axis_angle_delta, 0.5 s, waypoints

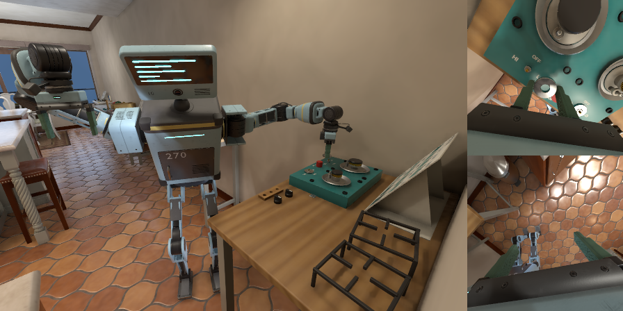R 374 -324 1196, 0 0 -100, 0 -100 0, 110. L 194 705 961, 1 0 -100, 83 -55 1, 43. Base. Camera 1085 36 1343, -92 18 -35, 20 98 -2

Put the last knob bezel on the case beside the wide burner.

right position: 0.0 0.0 0.0; rotation: -0.47 0.85 -0.24 0.1
left position: -3.0 3.6 -2.9; rotation: 0.31 0.38 0.87 1.1; gripper: 3.3
base: 0.0 0.0 0.0
